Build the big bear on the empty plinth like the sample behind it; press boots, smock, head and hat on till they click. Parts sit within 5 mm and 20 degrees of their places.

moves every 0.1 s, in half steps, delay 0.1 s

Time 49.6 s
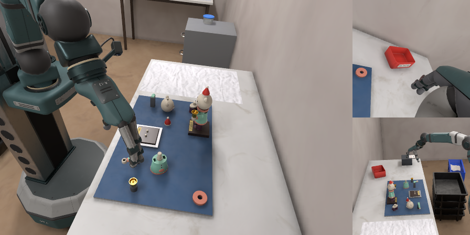C541 R478583326500600500567500426096t515488623i521606624m504606625e397525411

hold
Rm500498500
Ri498500500m500481499
Ri496500500m500456485
Ri495500500m501445462
Rm502458456
Ri498500500m502482468
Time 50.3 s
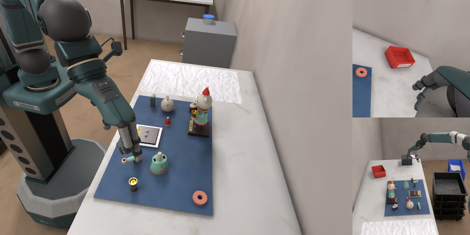C541 R478583326499600500567500426076t515488623i517605624m505553600e397525411

hold
Rm500499494
Rm500500496
R500500502498496502500
R503498505498490509500m500500498
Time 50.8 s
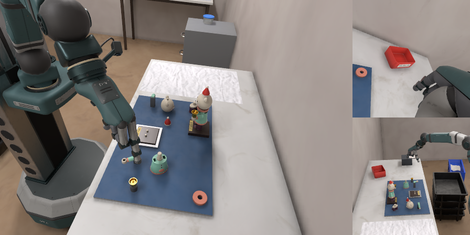C541 R478583326499600499567500426072t515488623i516605624m506544575e397525411

R509496510497482513500
R515496519495474515500t500501500i500499500
R519498529496470517500t500512501i499489501
R521500536496468517500t500512501i500488501
R523502540496466517500t500515501i500485501
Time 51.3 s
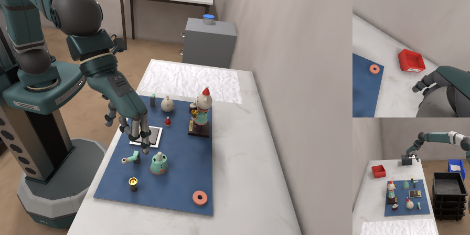C541 R480583331487599495581507441062t515494624i515598625m506544574e400526411

R526502543496464517500t500513500i500486500
R527502547496464517500t500513500i500487500
R528504549495466515500t500503500i500498500
R528504549495466513500t501518499i501484499m500500498
R528504549495464515500t500504500i500496500m501500500
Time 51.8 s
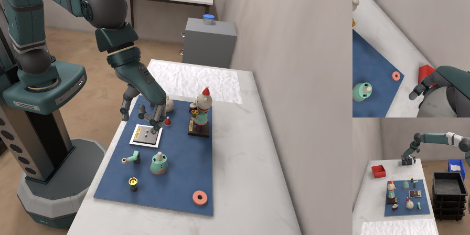C541 R487584342476596484593519469038t515510624i515582625m506544574e403527413

R530506551495464515500t500503500m500500501
R531508552497464513500t499498500m500500501
R529508553497464513500
R529506553497464513500
R529508555497464513500
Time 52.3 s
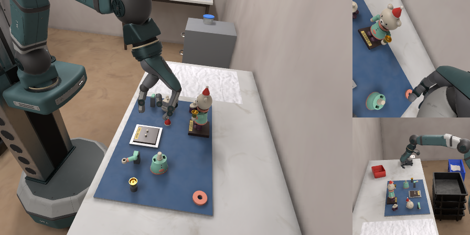C541 R494585354471591471595530500029t515517624i515577625m506544574e408528415

R529508555496464511500
R527510555496464511500
R527510555496464511500
R529510553496464511500
R529510553496464511500
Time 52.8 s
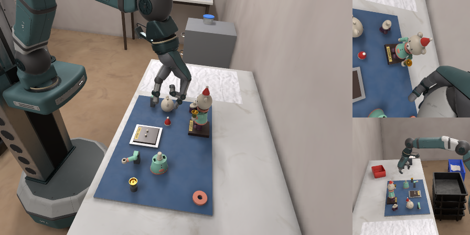C541 R501587368473587458586541529029t515517624i515577625m506544574e412530418

R527512553496462511500
R527512555496462511500
R527512555496464509500
R527512553496464509500
R526514551496464511500
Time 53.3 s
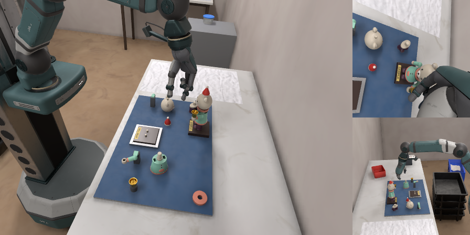C541 R509590381481583447568550554029t515517624i515577625m506544574e418532422

R527516553496462511500
R527516553496462509500
R524514552496462509500
R524516550498464509500
R526518549498464509500
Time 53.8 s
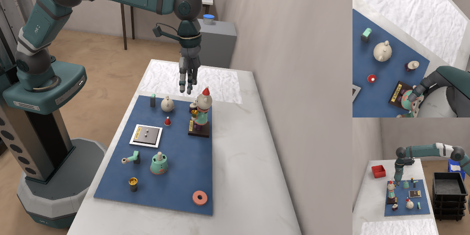C541 R516594394493580440541557571029t515517624i515577625m506544574e424536426

R524520550498462509500
R524522550498462509500
R523522546498462509500
R522524544498464511500
R522528544498464511500
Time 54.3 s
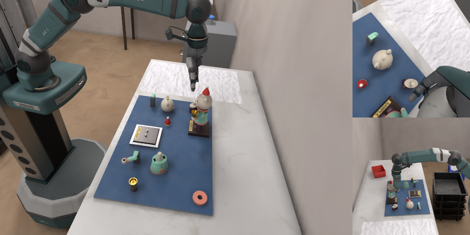C541 R523599407508578438510561579029t515517624i515577625m506544574e431541430

R522530542498462509500
R519532537498464509500
R515532531500466508500
R512534524500470508500
R508532517499474506500
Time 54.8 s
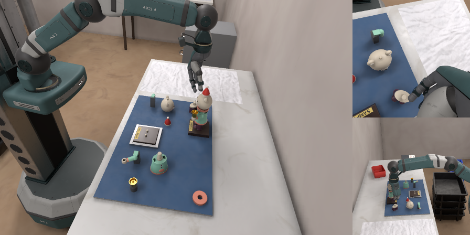C541 R528608417521579442479561576029t515517624i515577625m506544574e438548434

R505530511499480504500
R503524505501486504500
R500516502500492502500
R500506500500496502500
hold
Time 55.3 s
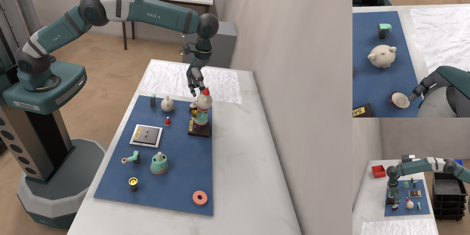C541 R530614419526580446466560572029t515517624i515577625m506544574e440551435

R500500500
hold
R497512503
R491528506
R490540509500498500500
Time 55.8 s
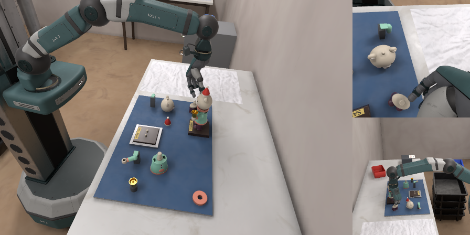C541 R529616419525580446466560572029t515517624i515577625m506544574e441551435

R493542506
R497538503
R500534500t500502500i500499500
R500528500t500505500i500496500
R500522500
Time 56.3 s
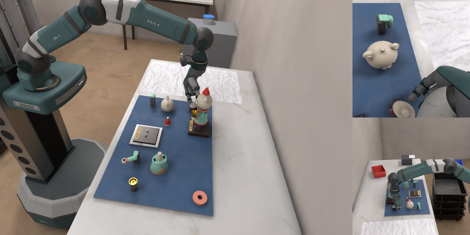C541 R528626420526580446465560572028t515518624i515577625m506544574e440551436

R498514500i500496500
Rt501512498i501488498m500500499
Rt500501500i500499500m500499500
Rt501512498i501488498m500500498
Rt499497501i499503501m500500501
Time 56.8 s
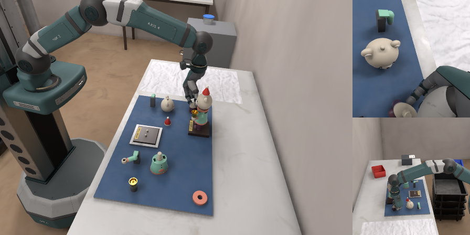C541 R528628421526580446465560572015t516526624i516569625m506543574e441551436

Rt499502501i499498501
Rt499501501i499499501
Rt500504500
Rt500505500i500494500
Rt501500500i500495500
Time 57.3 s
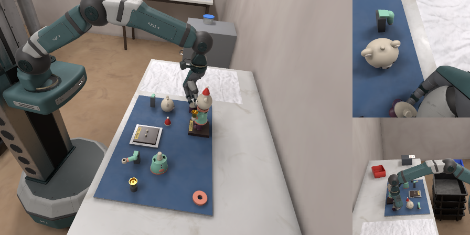C541 R528628421526580446465560572009t515530624i515565625m506543574e441551436

Rt500501500i500499500
Rt501505498i501496498m500500499
Rt500510497i501493497m500500497
Rt500511497i501491497
Rt500506498i501494498m500500497
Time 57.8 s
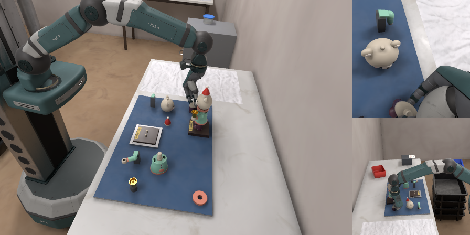C541 R528628421526580446465560572007t515531624i515563625m506544573e441551436

R500492498500504500500t500503499i500497499m500500497
R500482498500508500500m500500497
R497474497500516498500m500500497
R494472491500526498500m500500497
R489474486500532500500
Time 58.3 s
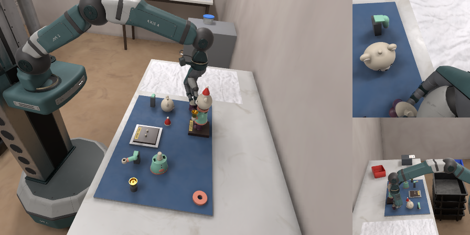C541 R527624420522580444472560575007t515531624i515563625m506544568e440551435

R483476481500536500500
R479480478500538500500
R476482475500540500500
R475486473500538500500
R475488473500538500500
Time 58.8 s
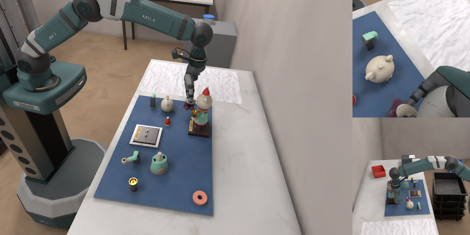C541 R521619414502580440499560580006t515532623i515563625m507544567e437547433

R475490473500538500500
R475490471500538498500i501496499
R472492469500538498500
R472492469500540500500t501504499m500501499
R472494469500538500500i500496499
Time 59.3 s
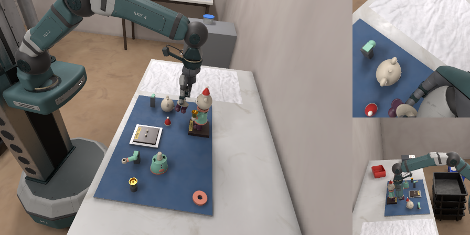C541 R514616407482580443527560575006t515532623i516562625m507544567e433543430

R472496469500538500500
R472496469500538500500i500495499m500500499
R474496469500538500500
R472498469500538500500
R472498469500538498500
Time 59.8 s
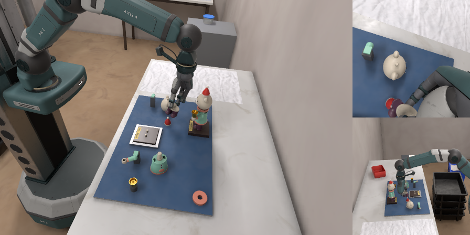C541 R506615399463580453551560562006t516532623i515562625m507545565e429540426

R472500467500538498500
R472500467500538500500
R472500469500538500500
R475500471500538500500
R475502471500538500500
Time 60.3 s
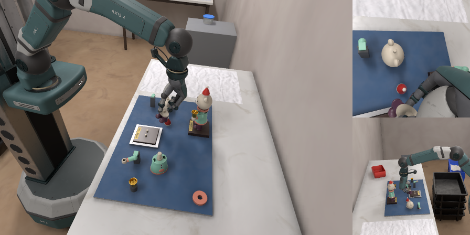C541 R498615391450581469570559540006t516532623i515562625m507545565e424537422

R474502469500538500500
R473504471500538498500
R475504471500538498500
R475506473500538500500
R478506474500538500500
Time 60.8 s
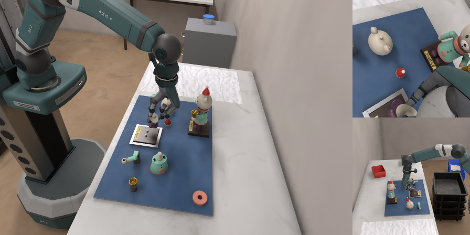C541 R491616385443581488580558514006t516532623i515562625m507545565e420534419

R478508476500538500500
R481508480500536498500
R486510483500530498500
R491510488500524500500
R494508493500520500500
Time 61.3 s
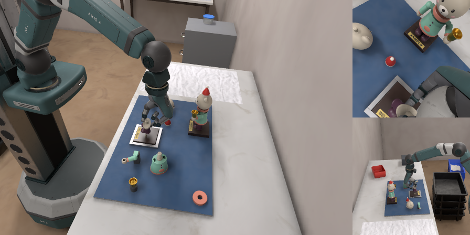C541 R486619380443582507581557488006t516532623i515562625m507545565e417533416

R497508497500516500500
R497504497500510500500
hold
R500500500
Rt499504500
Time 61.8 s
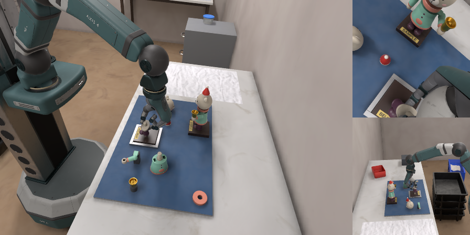C541 R485620379444582513579558480006t516532623i515562625m507545565e417533415

hold
R500502500500500498500
R498504500497498497500t500505499i501494499
R496504501t501506499m500500499
R498504500i501493498
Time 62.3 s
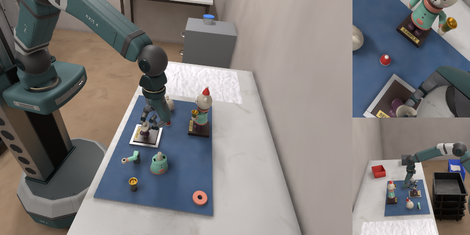C541 R485621379445583511580556481006t515532624i516561625m507544565e416533416

R500508500t501507498i501493498
R500512500500500500500i501493498m500500499
R500512502t500508498i501493498
R500512502
R500510502
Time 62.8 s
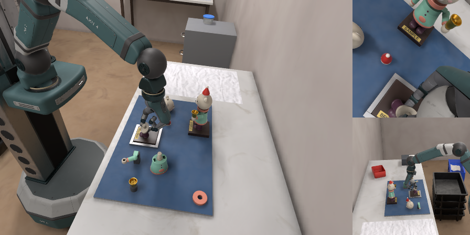C541 R485623380445583511581556481005t515533624i516560625m507544564e416533416

Ri501493498
Rt500511497i501493498m500501499
R500506500i501493498
hold
Rt500505499i500497499
R500504500t500499500i500501500m500499501
R500502500t500498500i500502500
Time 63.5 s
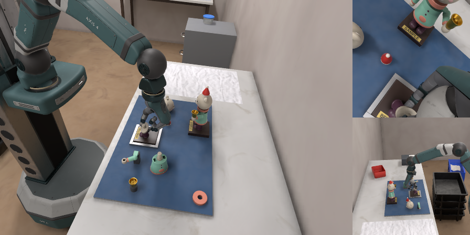C541 R485623380445583511581556481006t515531625i516559625m507545563e417533416

Rt500496500i500505500
Rt500490499i500512500m500500502
Rt499490499m500497504
Ri499507501m500498507
Rt500499500m500499507
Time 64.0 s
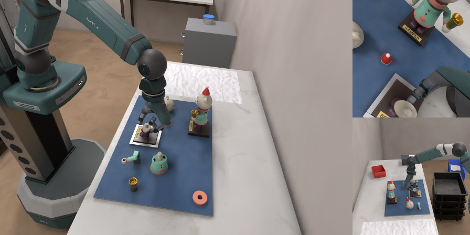C541 R485624380445583511581556481021t515521624i516570625m507543566e417533416

R500500500500498500500i499501500m499501506
R502502502500494502500
R502504502501492504500
R502504502503492505500m500501501
R502502502503490505500
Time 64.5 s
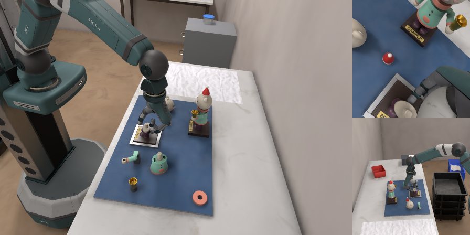C541 R485624380443582510580557484022t515521624i515572625m506543573e417534415

R502502502503490505500
hold
R500502500
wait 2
Rt500501500
Rt500505500i500496500
hold
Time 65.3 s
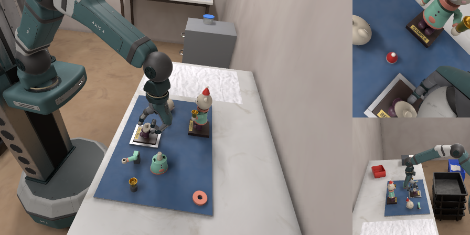C541 R486624380440580508579560490022t515521624i515572625m506543574e420536415

Rt500504500
Rt500504500i500496500
Ri500496500
Rt500503500i500496500
Rt500504500i500496500
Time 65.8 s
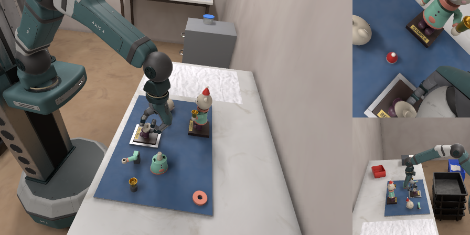C541 R486624380440580508579560490012t515528624i515567625m506544574e420536415

Ri500496500
Rt499504500i500496500
Rt500498500i501496500
Rt500506498i501494498
Rt502517494i503485494m500500497
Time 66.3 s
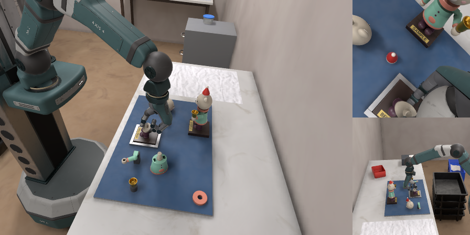C541 R486624380440580508579560489009t515529625i516563626m506544574e420536415

Rt503528490i504477490
Rt503527489i504475489m500500497
R500504500t503525490m500500497
R500510500m500500497
R500516502m500500497
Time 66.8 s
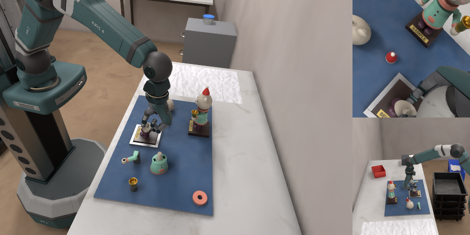C541 R486624380441580508579560489005t516533623i518561625m506544570e420536415

R500522502m500500497
R498526502500498502500
R498530502t502528490m500500497
R497530503
hold
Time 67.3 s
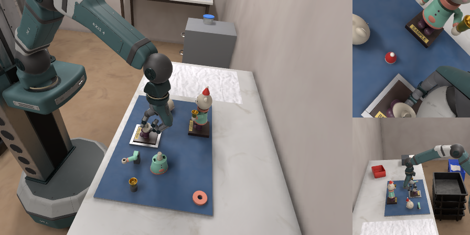C541 R486626379441580507580559490008t516527624i518556624m506544565e420536414

Rt502531489i502481491m500501498
hold
hold
R494520499
R494512499
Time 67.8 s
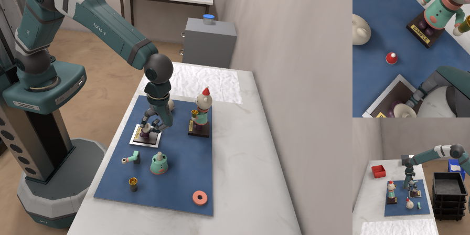C541 R486626380441580507580560490009t514527624i516556623m506545563e421536414

R496504499
R496498499t504529490i504481491
R496496499t502514496i502490496
Rt500498500i500498499
Rt500495500i500500499
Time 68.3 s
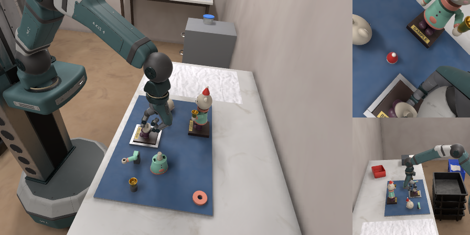C541 R486625380440580507579560490007t514530623i516560624m506545563e420536415

R500500500t500493500i500502499
Rt501487501i500513501m500499503
Ri500518501m500498504
Rt501493500m500499507
Rt501499500i500507501m500499507
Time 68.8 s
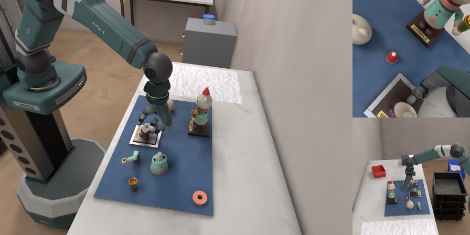C541 R486625380440580508579560490027t515516624i516574625m506543566e420536415

Ri499501501m500500506
Rm500501504
R501492496499504496500m500501502
R502482491496508491500t500502500i500498500
R504472481493512485500t500511500i500494500m500500501
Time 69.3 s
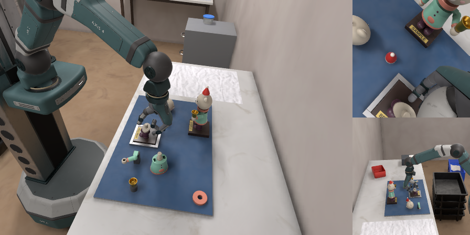C541 R486624379442581508580559488029t515516624i515577626m506544574e419535415

R507468470489518480500i500494500
R512468456488522476500t500504500i500493500
R515468449488524476500t500503500i500493500
R516472445488524476500t500503499i501494499
R517476441488524474500t501514497i502486496m500500497
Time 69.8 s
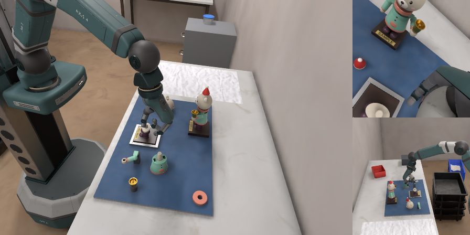C541 R490616369460591509586541468015t515525624i515568626m506544574e413531415

R517480441487522472500t500504499i501493498m500500499
R517484441487522472500t501510498i501488497m500500498
R516488445490522474500t499494502i498507502m500500502
R513496450490520476500
R511502460491516478500
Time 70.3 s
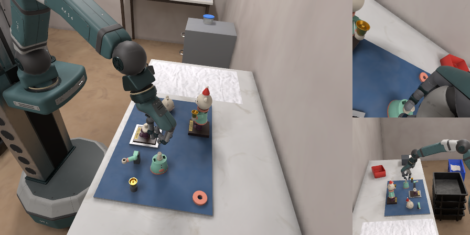C541 R495612354484599505584516448004t516533623i516560624m506543573e409529414

R507506470491514479500i500504501
R504510481494510485500
R502512489495506489500
R499510494496504493500
R500506498
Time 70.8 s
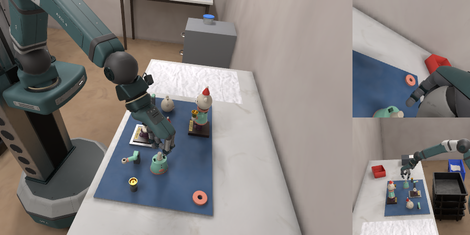C541 R497614348499600500580501439012t515528625i515566626m506544574e407529413

hold
R500500500
hold
R500508500
R502522500
R502528500
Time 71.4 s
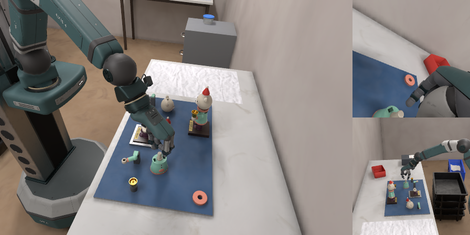C541 R497615348500600500579500439012t515528625i515566626m506544574e407529413

R500524500
R500516500
hold
hold
hold
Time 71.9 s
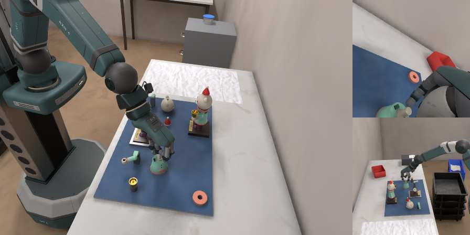C541 R497620348500600500579500439012t515528625i515566626m506544574e409530412

Rt500507500i500495500
hold
Ri500494500
Rt500505500i500494500
Rt500505500i500494500
Rt500501500i501494500
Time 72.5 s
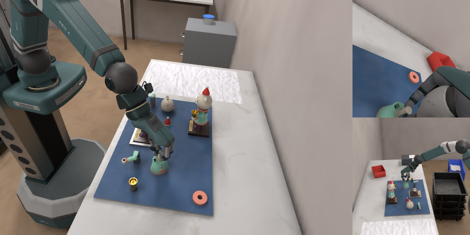C541 R497620348500600500579500439002t515534625i515560626m506544574e409530412

Rt501504498i501495498m500500499
Rt501508497i501492497m500500497
Rt502513496i502490496
Rt501512496m500500497
R498496502i502489496m500500497
